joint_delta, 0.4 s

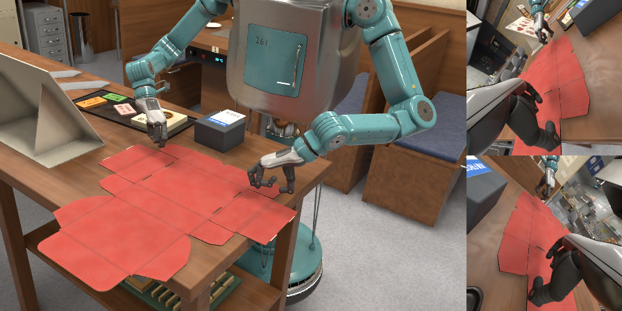R joints 20 38 -26 104 62 -61 -39, 446 -186 31, 11 4 -99, 45 89 9, 28, tips 17 17 107, 16 77 108, 6 43 74. L joints 19 40 -26 104 63 -60 -39, 446 197 31, 11 -4 -99, -46 89 -9, 29, tips 17 -17 107, 16 -77 108, 6 -44 75. Torso joints 333. Base. Camera 1260 601 630, -74 -47 -48, -56 82 6

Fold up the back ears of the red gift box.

R636408470311433529483499t499500500i499500500m500500499 L639404467313428523488501t499500500i500501500m500500500
